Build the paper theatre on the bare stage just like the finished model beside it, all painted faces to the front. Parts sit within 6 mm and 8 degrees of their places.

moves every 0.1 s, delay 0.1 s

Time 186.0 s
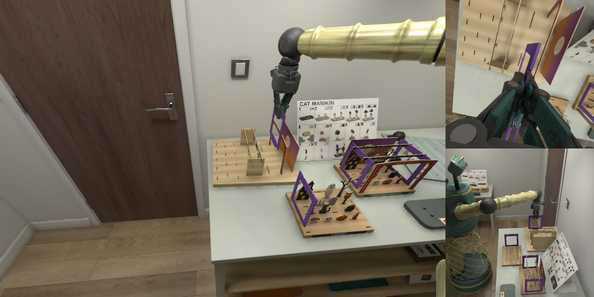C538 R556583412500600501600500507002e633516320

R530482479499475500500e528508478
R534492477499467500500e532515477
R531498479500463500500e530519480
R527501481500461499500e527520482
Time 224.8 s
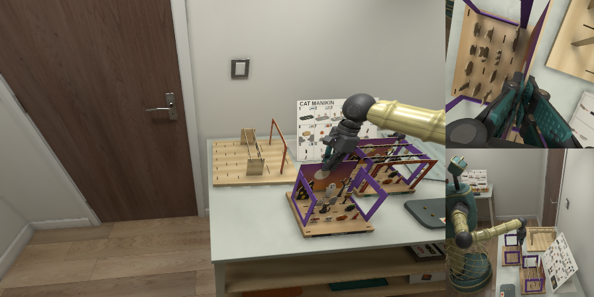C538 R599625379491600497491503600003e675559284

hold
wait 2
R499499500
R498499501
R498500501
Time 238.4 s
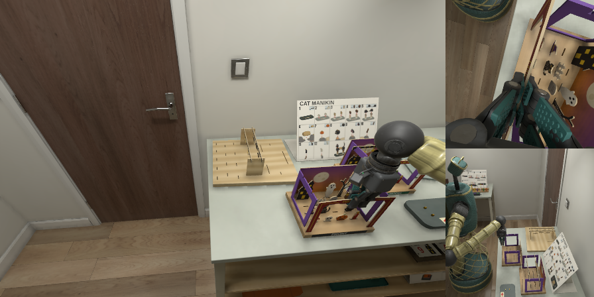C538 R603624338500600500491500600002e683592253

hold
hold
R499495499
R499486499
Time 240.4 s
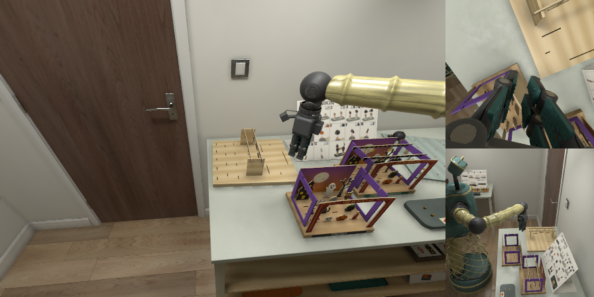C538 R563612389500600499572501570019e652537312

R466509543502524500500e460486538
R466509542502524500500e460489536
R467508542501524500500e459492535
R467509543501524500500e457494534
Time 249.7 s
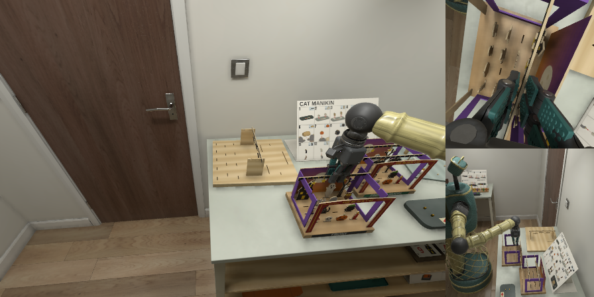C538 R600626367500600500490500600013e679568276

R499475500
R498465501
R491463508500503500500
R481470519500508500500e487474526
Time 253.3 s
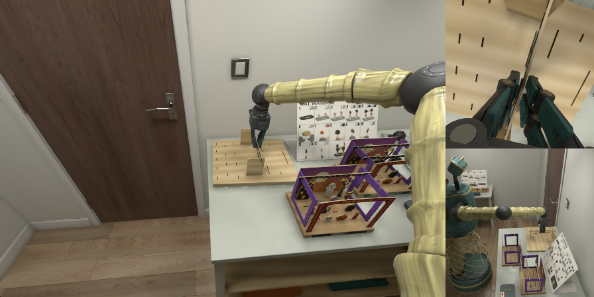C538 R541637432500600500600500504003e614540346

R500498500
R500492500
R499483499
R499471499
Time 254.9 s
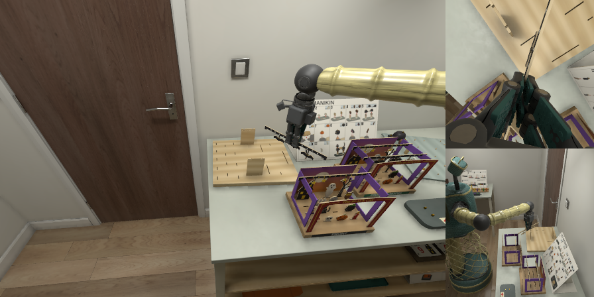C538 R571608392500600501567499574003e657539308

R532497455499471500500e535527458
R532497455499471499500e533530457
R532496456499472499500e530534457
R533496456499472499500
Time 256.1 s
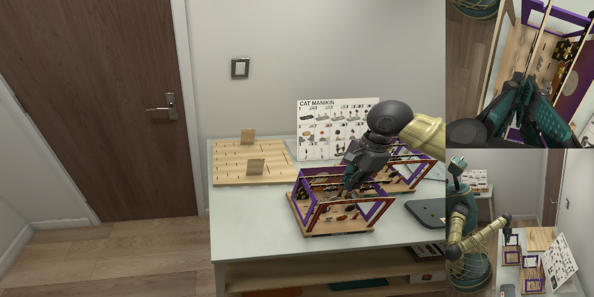C538 R602619350500600500491500600003e682580264

R500506500
hold
R499501500
hold
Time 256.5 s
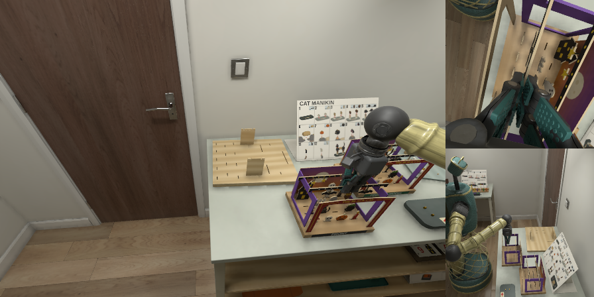C538 R602621350500600500491500600003e682581263

hold
hold
R499501500
R499502500
R499504500
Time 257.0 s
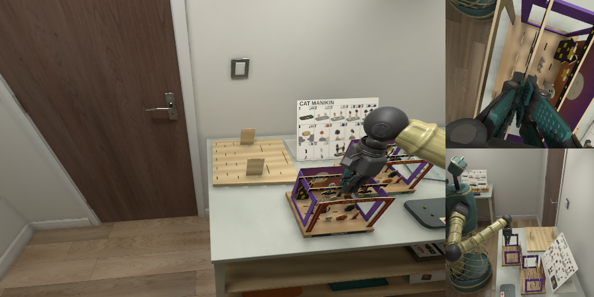C538 R602622350500600500491500600003e682581264

R499504499
R499504499
R500504500
R500505500
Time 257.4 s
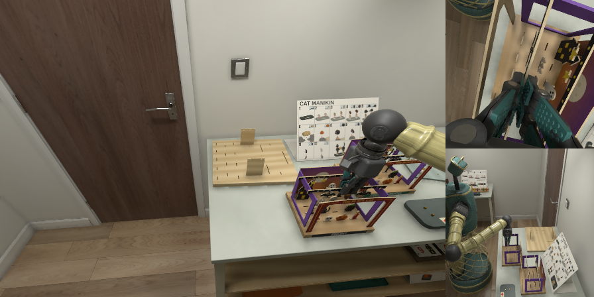C538 R602624350500600500491500600003e682581263

R499505500
R499504499
R499503499
R499502500
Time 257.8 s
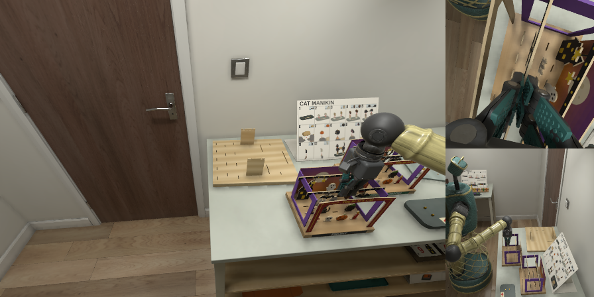C538 R602626350500600500491500600003e683582263

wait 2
R500500500
hold
R499500500
hold
R499500500500500500510
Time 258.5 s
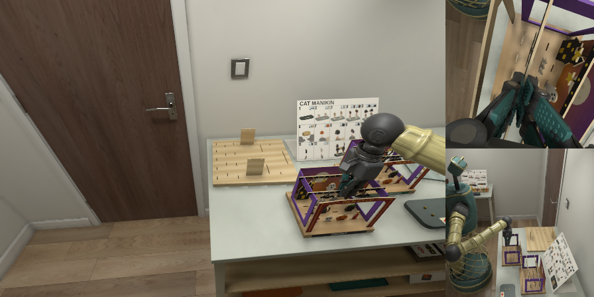C538 R602626350500600500491500600003e683582263

R500500500500500500507
hold
hold
R499499500
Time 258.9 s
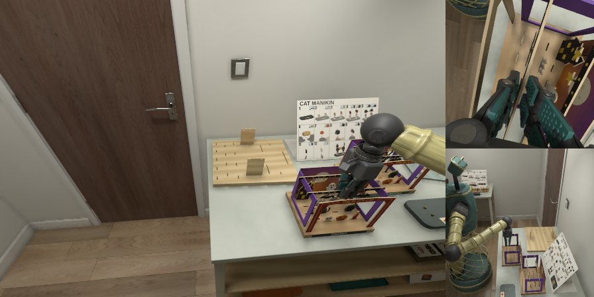C538 R602626350500600500491500600013e682582263

R499493500
R499485499
R499471499
R499458499500499500540
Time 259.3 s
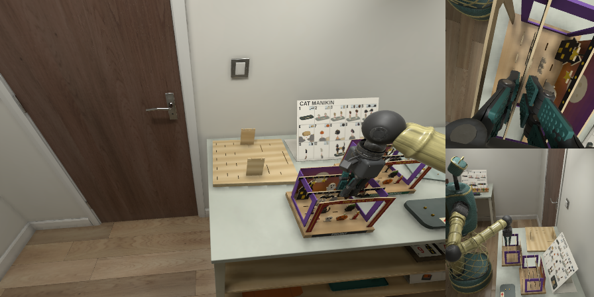C538 R602621350500600500491500600013e682581264

R500452494500499500540
R501454486500500500540
R501466482500500500540
R501479484499500500540
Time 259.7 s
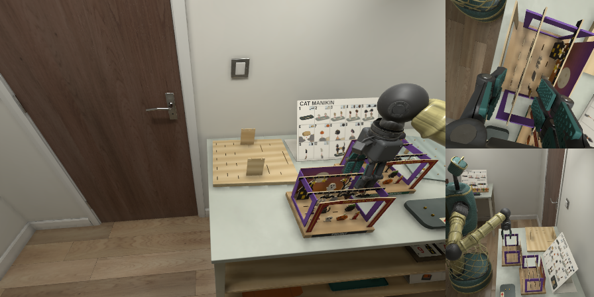C538 R602602346500600501491499600062e683579263

R500491490499500499540
R499497496499500499520
R499500499
hold
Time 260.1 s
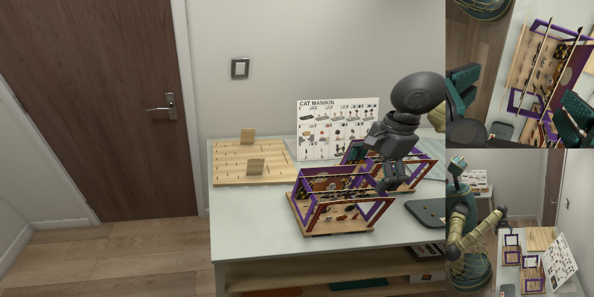C538 R602598343500600500490500600112e683580263

hold
hold
hold
hold
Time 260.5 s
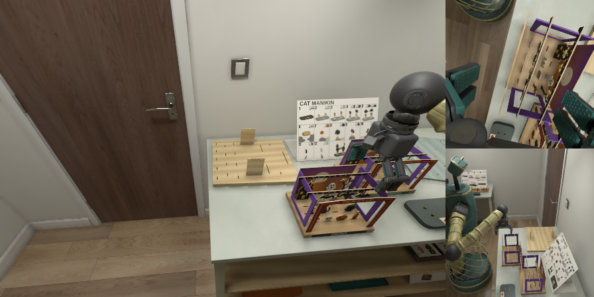C538 R603599343500600500490500600112e683580263

hold
hold
hold
hold
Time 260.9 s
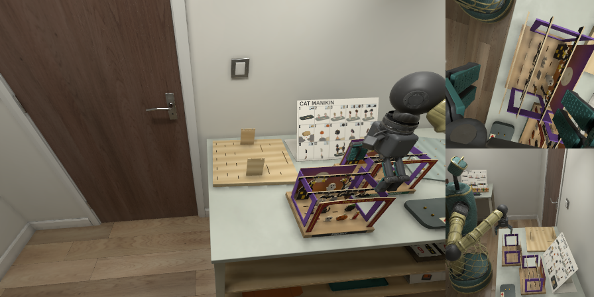C538 R603599343500600500490500600112e683580263

done
